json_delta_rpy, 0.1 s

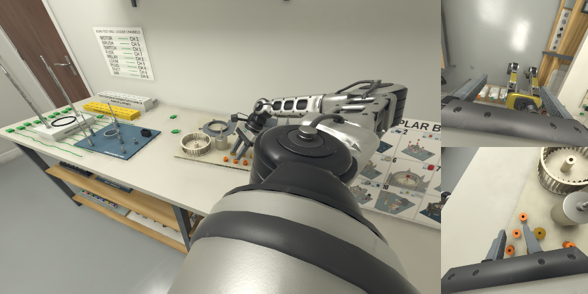R 216 -557 63, 35 32 -88, 68 -74 0, 36. L 299 164 442, 0 0 -100, 0 -100 0, 110. Base. Head -66 38. Camera 75 -79 482, 32 -72 -61, -91 -41 0

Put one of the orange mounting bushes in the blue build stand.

{}
